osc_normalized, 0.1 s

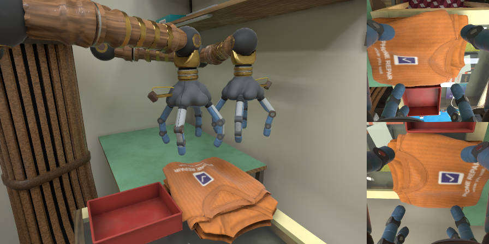R 660 11 1130, 4 -2 -100, -17 98 -2, 140, tips 0 -80 179, 80 0 179, 0 79 179, -79 0 179. L 771 167 1129, 2 -3 -100, 99 17 2, 139, tips 0 79 179, 80 0 179, 0 -79 179, -80 0 179. Base. Camera 969 -572 1377, -48 83 -28, 87 49 -3

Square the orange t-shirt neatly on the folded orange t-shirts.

[0.042, -0.030, -0.002, 0.009, 0.014, 0.002, -0.43, 0.000, 0.000, 0.000, 0.000, 0.000, 0.000, 0.000, 0.000, 0.000, 0.000, 0.000, 0.000, 0.043, -0.030, -0.003, 0.010, 0.011, 0.000, -0.43, 0.000, 0.000, 0.000, 0.000, 0.000, 0.000, 0.000, 0.000, 0.000, 0.000, 0.000, 0.000, 0.000, 0.000, 0.000]
